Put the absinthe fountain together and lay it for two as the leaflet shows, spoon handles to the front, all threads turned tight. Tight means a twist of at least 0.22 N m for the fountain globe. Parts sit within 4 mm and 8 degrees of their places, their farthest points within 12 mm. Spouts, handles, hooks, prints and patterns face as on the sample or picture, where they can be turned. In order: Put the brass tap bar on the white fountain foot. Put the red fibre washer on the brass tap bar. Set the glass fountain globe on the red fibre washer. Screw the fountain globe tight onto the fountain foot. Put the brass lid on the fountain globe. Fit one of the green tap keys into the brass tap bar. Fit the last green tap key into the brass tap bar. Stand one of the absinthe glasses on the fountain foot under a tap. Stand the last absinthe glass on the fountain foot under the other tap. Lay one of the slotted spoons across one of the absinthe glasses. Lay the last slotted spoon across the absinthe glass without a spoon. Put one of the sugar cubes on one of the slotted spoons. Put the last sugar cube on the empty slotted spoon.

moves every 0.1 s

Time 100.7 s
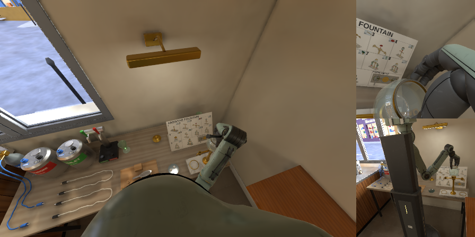C550 R559663346500600500526500597072t515509649i532599650m509602650r487551568e516663267 E482550

R501500499500519500500
R501500499500519500500t508517499r500501500
R501499499500519500500
R500499499500520500500t510517500i497490500
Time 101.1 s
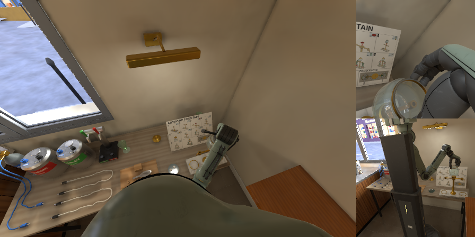C550 R560663346500600500550500586071t514510648i532599650m508601650r487552567e512664266 E482550

R499499499500520500500
R499499499500520500500t513517500i497489499m499490499
R498500500499520500500
R498500500499520500500t515517500
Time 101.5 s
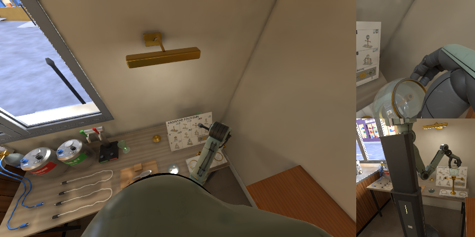C550 R559663346500600500572500570071t519510649i532599650m508601650r487552568e510664267 E482550

R499500499500520499500
R500500498500519499500t506516499
R501500497500517500500
R501500497499513501500t500515499i498494500m499488498
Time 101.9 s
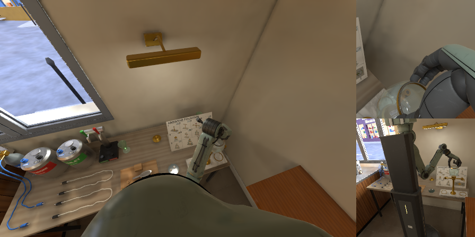C550 R559663346500600501586499551067t524512649i531595650m508601650r487552568e508664269 E482550

R501500497499508500500
hold
hold
hold
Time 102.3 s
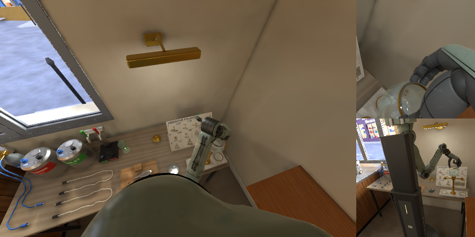C550 R559662346501600500588499548067t522512649i531594650m508601650r487552568e508664270 E482550

R501501497500505501500
R501501497500507501500
R501501498499510501500
R501501498499513500500
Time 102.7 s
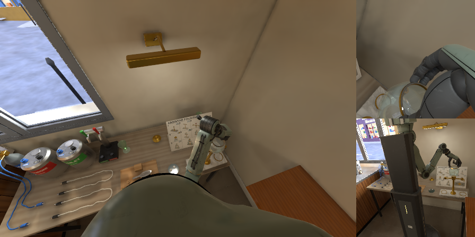C550 R560662346500600500592499539065t522513649i530593650m509601650r487552568e508663271 E482550

R501501497499514500500
R500501497499513501500t499511499i500499500m499487498
R499501497500511501500t497509499
R499501497500508500500
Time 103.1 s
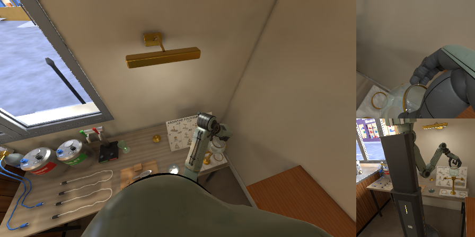C550 R560662346501600501597499524060t521517649i530591650m509601650r487552568e507662274 E482550

Rm498488499
R498502497499502501500t501507500i500498500
Rm498487498
hold
Rt501505500m499490499
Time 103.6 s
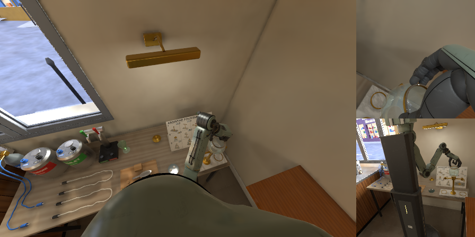C550 R560662346501600500597499523060t521517649i530590650m509601650r487552568e507662274 E482550

Rt500502500i500500499m499497500
Rt499500500i500501500m500501500
Rt500499500i500501500
Ri500501500m499500500
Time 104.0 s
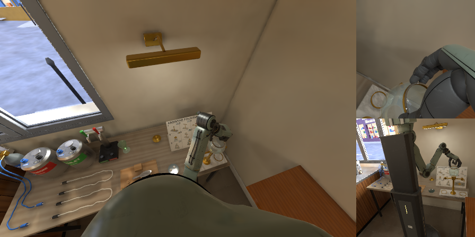C550 R560662346501600500597499522064t521516649i531592650m510605650r487552568e508662274 E482550

R500501497t500498500i499501500m499499500
Rt499496500i499503500m499501500
Rt499492499i499509500m499505500r500499503
Rt498489499i498514500m499509500r500499506
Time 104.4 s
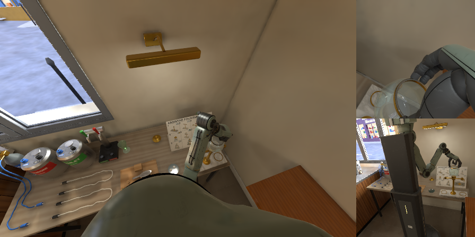C550 R560663346500600500598500522078t521508649i531603650m509609650r487551569e508662274 E482550

Rt497488499i498515499m499510500r500499506
Ri499513499m499508500r500499506
Rt500496500i501504500m500503500r500498505
Rt500500501i501498501m500499500r500498505
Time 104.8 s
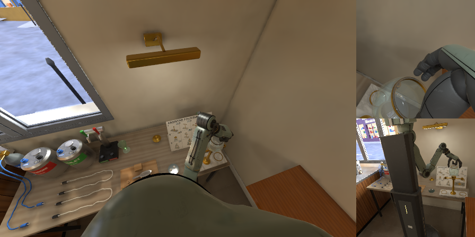C550 R560663346500600500598500522099t519498648i530615649m508617650r487549577e508662275 E482550

hold
Rt500501500m500497500
hold
Rm500497500
R500499501
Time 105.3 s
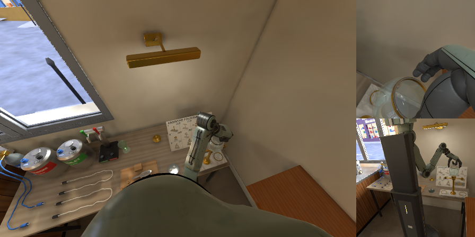C550 R560663346500600500598500522095t519500649i531613650m508614650r487548580e508662275 E482550

R500492501m500499500
R500486500
R501485501500498499500
R503488503501495499500
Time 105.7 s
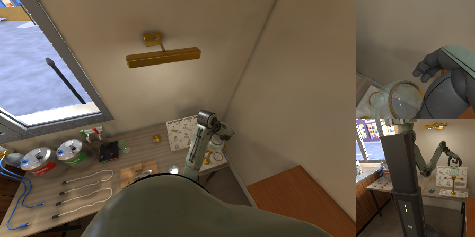C550 R560658346501600500597499523094t519499648i531613650m508613650r487548580e509661278 E482550

R505493506501491498500
R507497509502486496500
R507500509501483497500
R505500507500482498500
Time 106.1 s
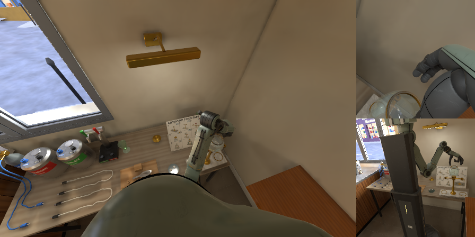C550 R563656350504600502591495541094t519499648i531613650m508613650r487548580e510661276 E482550

R502501503499482500500
R499502498497482503500
R497502496496482505500
R497501497497482504500
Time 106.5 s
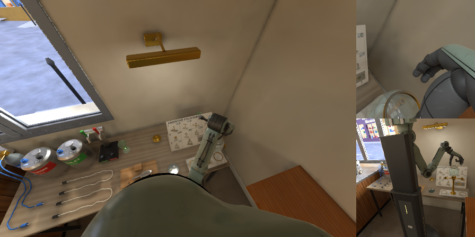C550 R562657350501600499576500565094t519499648i531613650m508613650r487548580e513661275 E482550

R498500498498482503500
R499499499499482502500
R499499499500482501500
R498499498500482501500
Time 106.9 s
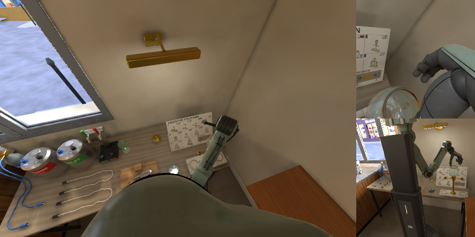C550 R562657349499600496555503584094t519499648i531613650m508613650r487548580e517661274 E482550

R498499497501482501500
R498499497502481500500
R498499498502481500500
R498499498502482500500
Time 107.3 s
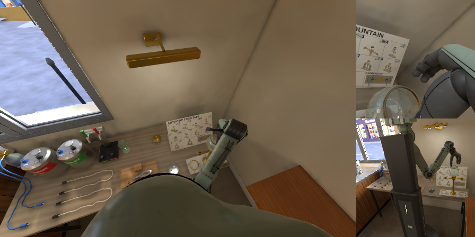C550 R561656348500600498528502596094t519499648i531613650m508613650r487548580e520661273 E482550

R498498497502484500500
R497497496502486500500
R497498496500490500500
R498499497499493500500
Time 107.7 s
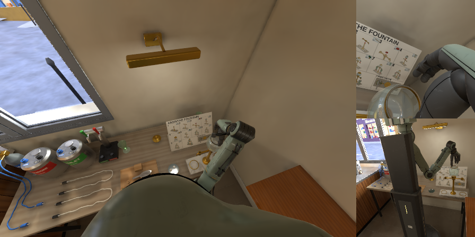C550 R559655346501600500507500600094t519499648i531613650m508613650r487548580e522660272 E482550

hold
hold
R500500500
hold
R500501500t500501500i500499500m500499500
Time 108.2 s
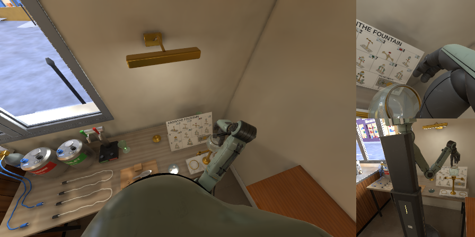C550 R559655346500600500504500600094t519500648i531613650m508613650r487548580e523660272 E482550

R500506499
R500511499
R500512500
R499511500
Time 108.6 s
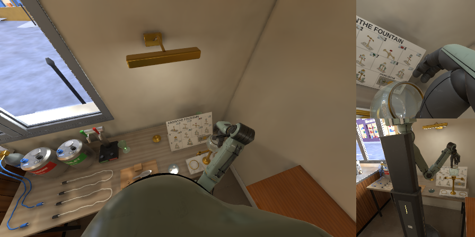C550 R559660346500600500504500600093t519500648i531612650m508612650r487548580e521661270 E482550

R499511500
R500509500
R500505500
hold
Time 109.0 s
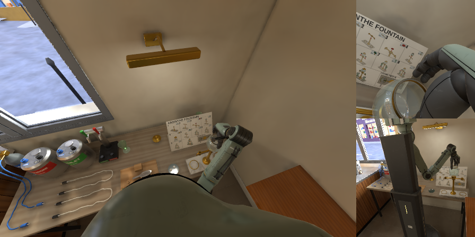C550 R559663346500600500504500600093t519500648i531612650m508612650r487548580e519662268 E482550

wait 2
Rt500504500i500497500m500497500
Rt500506500i500496500m500495500
Rt500506500i500496500m500495500
Rt500506500i500496500m500495500
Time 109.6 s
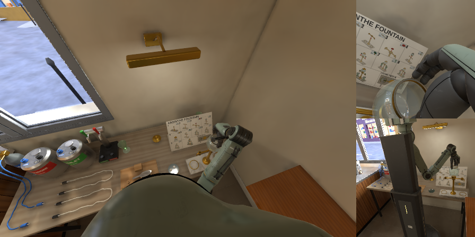C550 R559663346500600500504500600082t519506648i531608650m508607650r487548580e519662268 E482550

Rt500505500i500495500m500495500
Rt500501500i500495500m500495500
Rt500499500i500495500m500495500
Ri500495500m500500499
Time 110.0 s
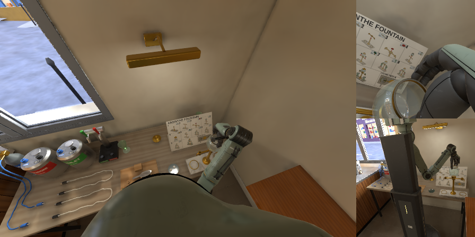C550 R559663346500600500504500600076t519507648i531602650m508602650r487548580e519662268 E482550

Ri501500500m500501500
Rt500509500i500498500m500497500r500500499
Rt501517500i499495500m500492500r500500497
Rt501522499i499491500m500490499r500500496
